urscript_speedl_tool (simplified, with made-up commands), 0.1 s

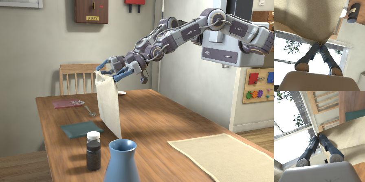R -164 215 1197, -87 31 -38, 28 95 12, 1. L -69 201 976, -79 51 -34, 40 0 -92, 2. Base. Camera 463, 1 25 97, 100 -3 0

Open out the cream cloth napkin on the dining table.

right: speedl(in_tool([-0.001, -0.060, 0.004, 0.12, 0.02, -0.01]), a=5)
right: rq_move(254)
left: speedl(in_tool([-0.057, 0.003, -0.016, 0.01, -0.10, -0.01]), a=5)
left: rq_move(236)
set_base([0.000, 0.000, 0.00])
